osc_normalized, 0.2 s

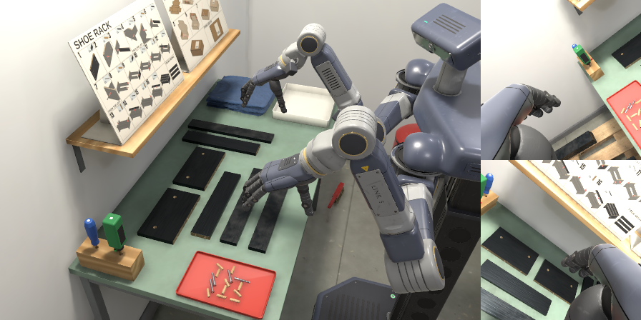R 499 59 469, 0 0 -100, 100 0 0, 96, tips 15 -12 123, 21 106 124, 4 106 125, -13 107 122, -28 104 102. L 353 480 509, 0 0 -100, -100 0 0, 96, tips 15 12 123, 21 -106 124, 4 -106 125, -13 -107 122, -28 -104 102. Base. Camera 247 1077 1093, 24 -75 -62, -95 -30 0

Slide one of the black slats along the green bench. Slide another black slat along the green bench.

[0.076, -0.050, -0.006, -0.025, -0.065, -0.028, -1.00, 0.000, 0.000, 0.000, 0.000, 0.000, 0.000, 0.000, 0.000, 0.000, 0.000, 0.000, 0.000, 0.000, 0.000, 0.000, 0.001, 0.003, -0.001, 0.000, 0.000, 0.000, -1.00, 0.000, 0.000, 0.000, 0.000, 0.000, 0.000, 0.000, 0.000, 0.000, 0.000, 0.000, 0.000, 0.000, 0.000, 0.000, 0.000, 0.000, 0.000]
